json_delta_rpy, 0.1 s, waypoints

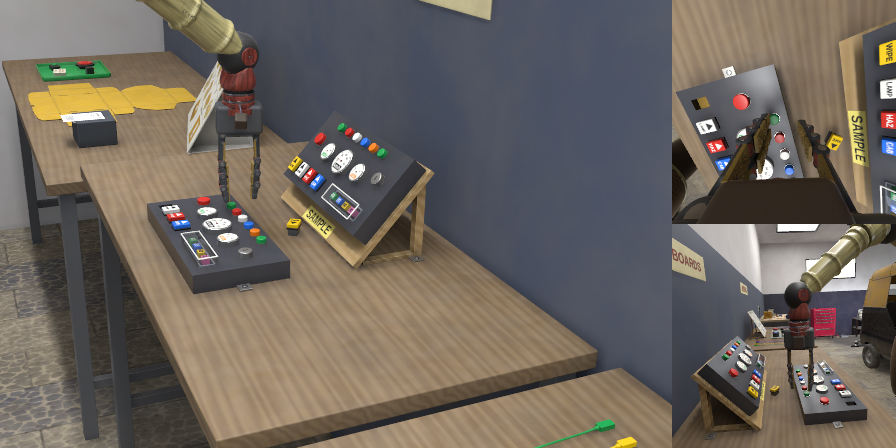R 747 -31 941, -1 0 -100, 85 -53 -1, 44. Camera -248 -1361 1545, 64 67 -38, 73 -68 2

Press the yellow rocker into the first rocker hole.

{"arm": {"position": {"x": 30.3, "y": -55.5, "z": 1.1}, "rotation": {"roll": -0.2, "pitch": -0.7, "yaw": 38.7}}}
